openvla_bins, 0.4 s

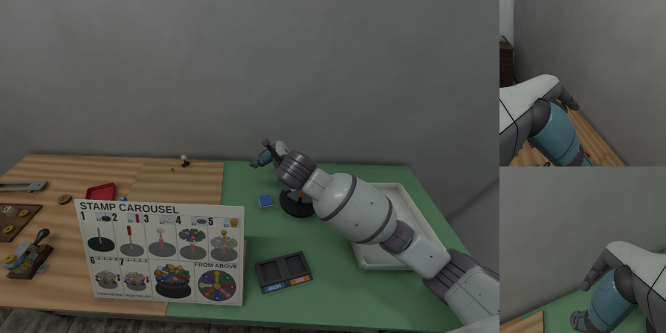R 32 -28 757, -63 20 75, 56 -56 61, 23, tips 21 28 153, 22 88 155, 8 54 93. L -590 -81 248, 42 0 91, 86 33 -39, 83, tips 21 14 152, 22 -126 154, 8 -54 93. Base. Head -13 45. Camera 678, 0 -71 -71

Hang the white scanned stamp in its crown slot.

57 115 153 131 113 124 49 128 128 128 128 128 128 128 128 128 128 128 128 128 128 128 179 128 128 128 128 128 128 128 128 128 128 128 128 128 128
